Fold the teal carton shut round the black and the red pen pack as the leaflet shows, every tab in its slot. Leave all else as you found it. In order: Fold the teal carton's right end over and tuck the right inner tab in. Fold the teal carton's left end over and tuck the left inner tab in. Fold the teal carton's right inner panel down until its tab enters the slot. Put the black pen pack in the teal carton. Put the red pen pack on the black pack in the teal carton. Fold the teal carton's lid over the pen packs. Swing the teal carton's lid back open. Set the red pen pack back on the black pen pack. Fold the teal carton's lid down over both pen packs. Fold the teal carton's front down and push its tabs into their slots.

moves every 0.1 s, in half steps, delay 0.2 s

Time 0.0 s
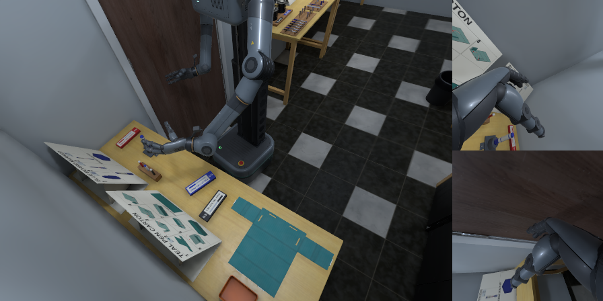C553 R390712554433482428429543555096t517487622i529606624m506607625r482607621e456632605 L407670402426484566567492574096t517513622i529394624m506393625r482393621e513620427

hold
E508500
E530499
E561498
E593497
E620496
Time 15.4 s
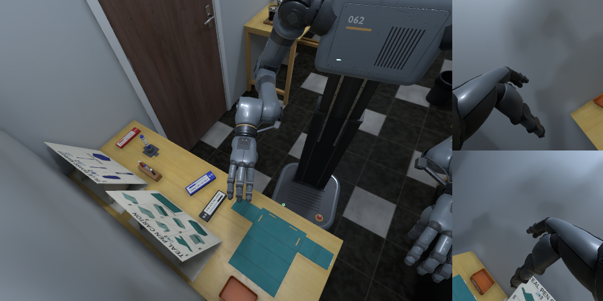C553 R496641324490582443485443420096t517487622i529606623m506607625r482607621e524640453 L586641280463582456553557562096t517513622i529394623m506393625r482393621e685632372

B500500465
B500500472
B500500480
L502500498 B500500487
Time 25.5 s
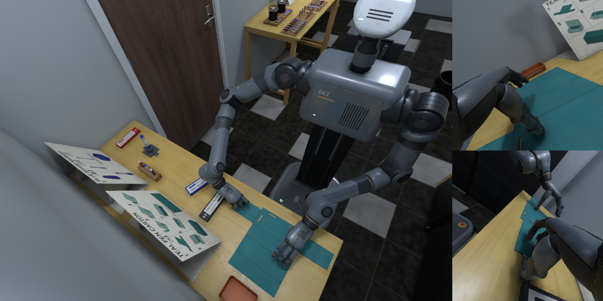C553 R485751356515598486574480436025t517518607i527575609m506543574r487540566e485678453 L528742306459589482554540574096t516511622i529394623m506393625r482393621e643709365

Rt500497502 L499526496
Lt501505499
R502518496t499496502 Lt501505498
R503514490 Lt502506498
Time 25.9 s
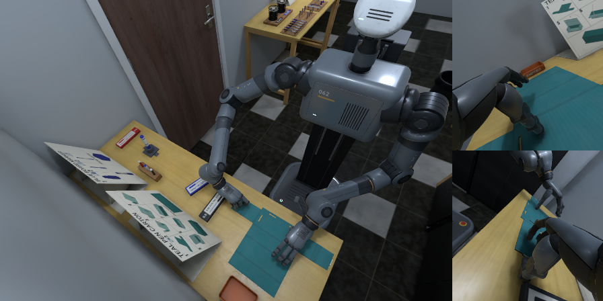C553 R485751356514598487574481436024t518518606i527575609m506543574r487540566e484678453 L528743306460590483555538574096t516510623i529394623m506393625r482393621e643709364

R503510488t499496502
R504508485 Lt502506498
R507508482 Lt502506498
R508510484t498500501 Lt502506498
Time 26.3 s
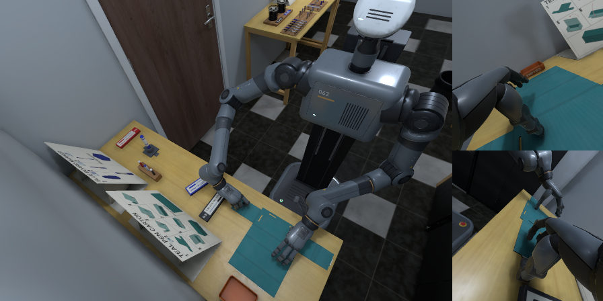C553 R485750356514598488574481436028t518515608i527575609m506543574r487540566e484678452 L528743306460590484555538574096t516511622i529394623m506393625r482393621e643709364

R507510490 Lt502506498
Rt498501501
Rt498502501
Rt498503500 Lt503507498
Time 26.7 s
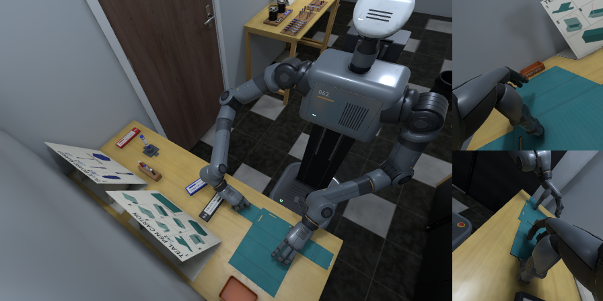C553 R486750354514598487574481436029t518514608i527575609m506543574r487540566e484678451 L528743306461590484556538574096t516511622i529394623m506393625r482393621e643709364

Lt503506498
Rt498504500
Lt503505498
Rt498504500 Lt503504499
Rt498505500 Lt504503499
hold
Lt504502500
Rt498506499 Lt504501500
Lt504500501
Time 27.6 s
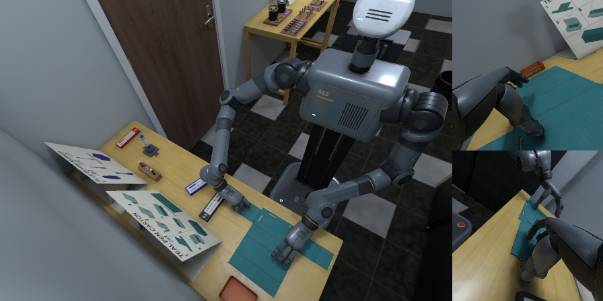C553 R486750354514598487574481436028t517515608i527575609m506543574r487540566e484678451 L528743306461591484556537574096t517511622i529394623m506393625r482393621e643708363

Lt504499501
Rt498506499 Lt505499501
Lt505499500
Rt499506499
hold
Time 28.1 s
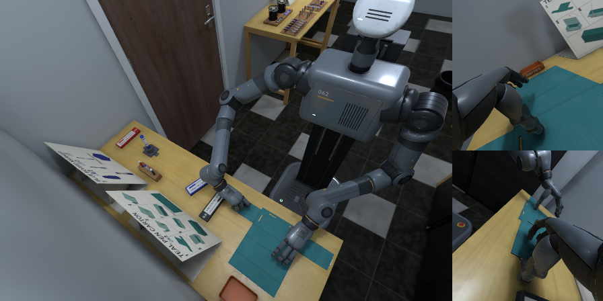C553 R486750354514598487574481436027t517516608i527575609m506543574r487540566e484678452 L528743306461591484556537574096t517510623i529394623m506393625r482393621e643708363

Rt499507499
Rt499507500
Lt505499500
R506506491
R506500491
R504494489
R506488488
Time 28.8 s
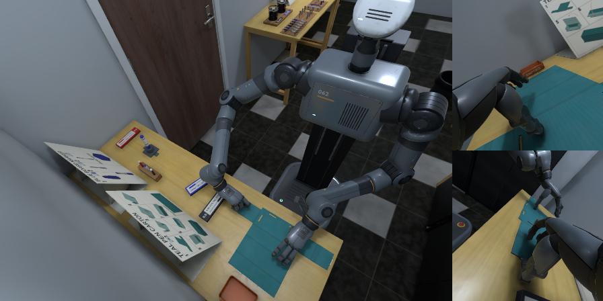C553 R486750354514598487574481436027t517516608i527575609m506543574r487540566e484678452 L528743306461591484556537574096t517510622i529394623m506393625r482393621e644708363

R507482490t500508498 L496524495
R509478488
R512478486498498497500t501509497
R514478485 Lt506499500
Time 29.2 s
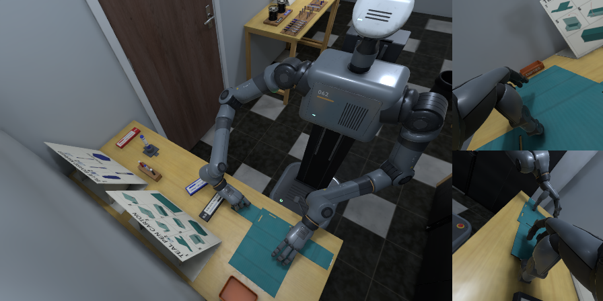C553 R486748354515598487574480436028t516515609i527575609m506543574r487540566e484678452 L528743306461591484556537574096t517510622i529394623m506393625r482393621e644708363

R515480484498500497500
R518480481495500494500t502508498
R523482480494500489500
R524484479493500488500e500502497
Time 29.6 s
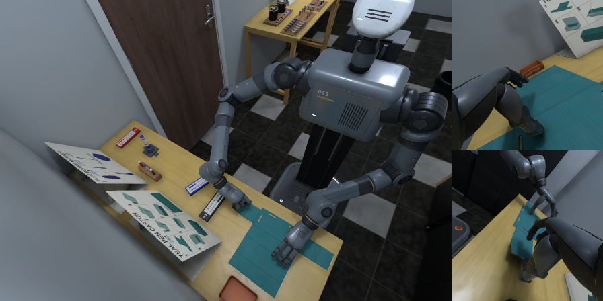C553 R488742353515598486574479436025t516517607i527575609m506543574r487540566e483676453 L528743306462591484557537574096t517510621i529394623m506393625r482393621e644708363

R523486480493500490500t501503500 Lt506499501
R504498492495500494500t501501501
R477514512t501498502
R461530524498500497500t501497502
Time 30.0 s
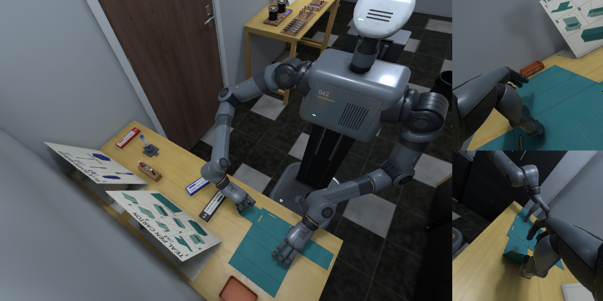C553 R493737349522596481573471438020t517523605i527575609m506543574r487540566e483676453 L529743306461591484556537574096t517510621i529394623m506393625r482393621e644708363

R462542526495500494500t501496502
R475544516496500491500t501497502
R488542504494500492500t500497501
R501530494495500494500t499498500
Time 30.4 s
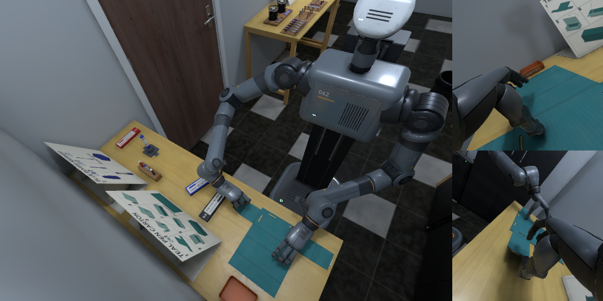C553 R487742354525594478572467438023t518520607i527576609m506543574r487540566e485678454 L528743306461591484556537574096t518510622i529394623m506393625r482393621e644708363

R509516488495500494500
R514506485496500495500
R514504485
R514496485
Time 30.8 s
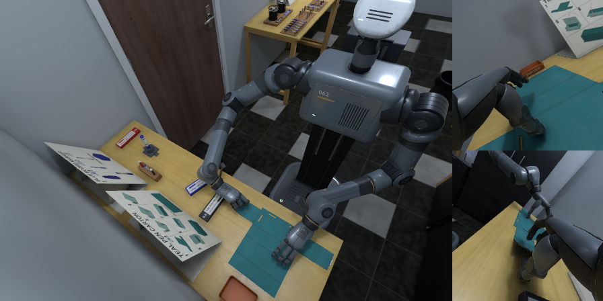C553 R487748354529592475570461440026t518517608i527576609m506543574r487540567e487682452 L528743306461591484556537574096t518510622i529394623m506393625r482393621e644708363

R510482487 Lt505499500
R509466488499500498500
R512454486
R520450480504500502500e482476506 L498524494
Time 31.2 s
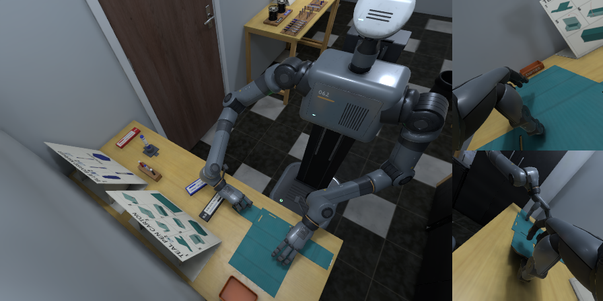C553 R491746351530592474569460440026t517517608i527576609m506543574r487540567e488682452 L528743306461591484557537574096t518510622i529394623m506393625r482393621e644708363

R530452473509500508500
R537456467514500515500
R544464462517500520500t500500499
R549474458521500524500
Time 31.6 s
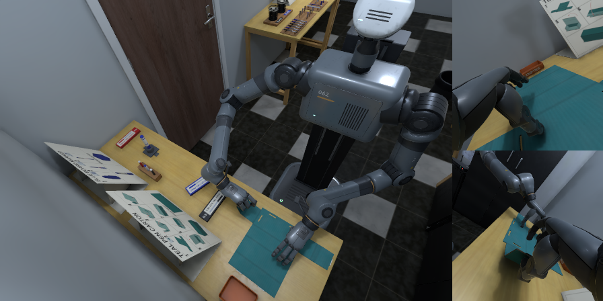C553 R495736348529593475570462440026t517517608i527576609m506543574r487540566e484678453 L529743306461591484557537574096t518510621i529394623m506393625r482393621e644709363

R552484456522500526500 Lt504499501
R552492456523500528500
R548502461525500526500t500499500 L496524495
R537508469521500524500
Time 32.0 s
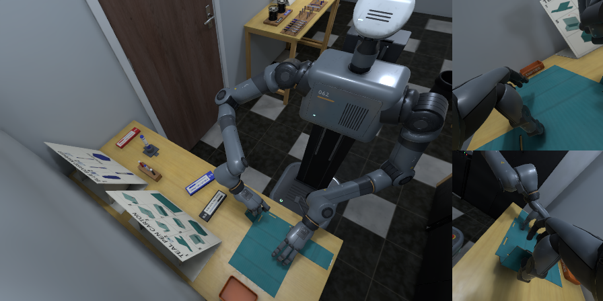C553 R505729341513599489575483436026t517517607i527576609m506543574r487540566e480673445 L529743306461591484556537574096t518510621i529394623m506393625r482393621e644709363

R525508476518500524500
R496498498508500511500
R456484525494500492500
R432478546484500479500 L496524498
